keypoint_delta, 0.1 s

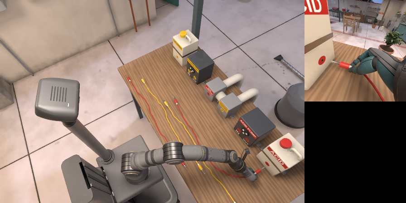R 422 1193 222, 54 81 21, 37 0 -93, 0, tips 13 32 106, 16 47 107, 6 38 53. Base. Camera 2106, -8 86 50, 100 10 0

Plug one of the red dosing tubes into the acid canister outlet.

R500500500499500505502500497t500512496i499489496m500500500 B500500500
